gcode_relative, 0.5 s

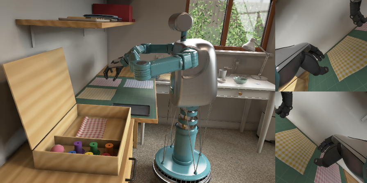R 578 -96 152, 26 1 -97, 97 1 26, 33, tips 15 23 124, 24 71 125, 7 71 125. L 576 96 153, 26 0 -97, -97 -1 -26, 33, tips 15 -23 124, 24 -71 125, 7 -71 125. Base. Camera 317 1452 532, 5 -94 -32, -100 -6 4

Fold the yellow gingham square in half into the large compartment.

T1 G91 G1 X0.0 Y0.0 Z0.0 A0.0 B0.0 C0.0 S32.8
M100 (base) 0.0 -12.6 0.0
